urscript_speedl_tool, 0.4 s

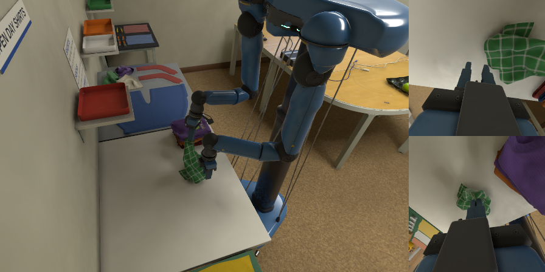R -47 865 917, -17 96 -24, 31 28 91, 2. L 40 939 736, -3 100 -1, -32 0 95, 27. Base. Camera 1023, 2 68 73, 100 -3 0

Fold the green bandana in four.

speedl(in_tool([0.002, 0.003, 0.001, 0.00, 0.00, 0.00]), a=5) # right
rq_move(255) # right
speedl(in_tool([-0.004, 0.002, 0.004, 0.00, 0.00, 0.00]), a=5) # left
rq_move(182) # left
set_base([0.000, 0.000, 0.000])
